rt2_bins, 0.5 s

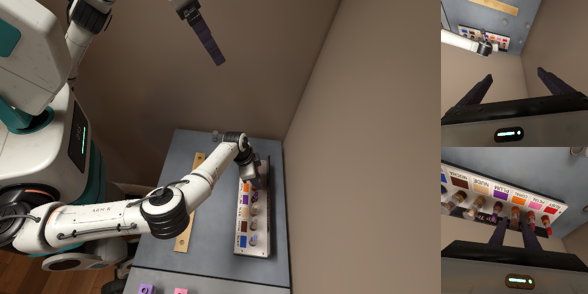R 675 -136 89, 41 -10 -91, 24 97 0, 38. L 533 39 549, 50 0 -87, 0 100 0, 128. Base. Camera 383 -514 858, 21 58 -79, 96 -28 5

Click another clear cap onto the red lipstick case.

0 128 131 168 129 122 137 179 128 128 128 128 128 128 0 128 128 128
